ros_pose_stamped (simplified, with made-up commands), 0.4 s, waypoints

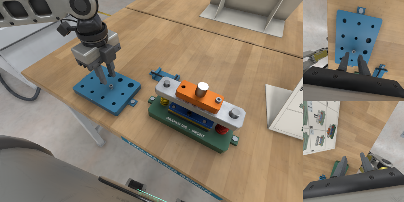R 280 -300 217, 1 0 -100, -91 -42 -1, 41. L 367 263 80, 0 -1 -100, 97 -24 0, 27. Base. Head 20 54. Camera 108 25 404, 55 20 -81, 34 -94 0
right_pose: {position: {x: 0.2799, y: -0.3004, z: 0.2171}, orientation: {x: -0.843, y: 0.538, z: -0.004, w: 0.001}}
right_gripper: {position: 0.0407}
left_pose: {position: {x: 0.3667, y: 0.2626, z: 0.0803}, orientation: {x: 0.789, y: 0.614, z: -0.003, w: 0.002}}
left_gripper: {position: 0.0271}
base: {forward: 0.0000, left: 0.0000, turn_left: 0.000}
head: {pan: 0.351, tilt: 0.949}

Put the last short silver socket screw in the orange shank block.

right_pose: {position: {x: 0.2798, y: -0.3004, z: 0.2170}, orientation: {x: -0.843, y: 0.538, z: -0.004, w: 0.001}}
left_pose: {position: {x: 0.3668, y: 0.2622, z: 0.0408}, orientation: {x: 0.771, y: 0.637, z: -0.001, w: 0.003}}
